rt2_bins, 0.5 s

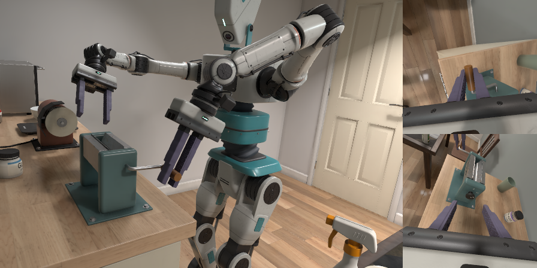R 646 51 1081, 23 71 -67, 94 0 33, 68. L 587 403 1008, 44 0 -90, 90 0 44, 19. Camera 892 921 1266, -58 -78 -25, -81 58 8

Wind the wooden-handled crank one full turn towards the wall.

0 128 128 128 128 128 128 119 160 128 184 127 88 128 255
